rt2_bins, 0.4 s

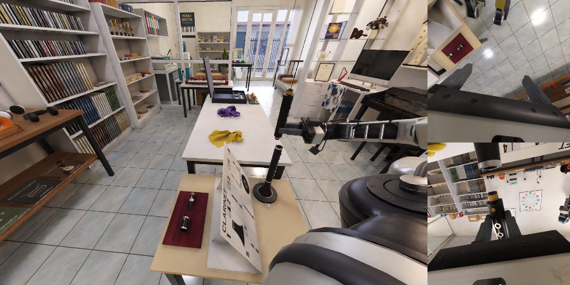R 336 -549 393, 77 64 -5, -64 77 -8, 28. L 335 170 529, 0 0 -100, 0 100 0, 110. Base. Camera 110 -54 654, 66 -50 -57, -60 -80 0

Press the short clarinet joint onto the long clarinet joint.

0 117 120 112 144 130 108 255 128 128 128 128 128 128 0 128 128 128
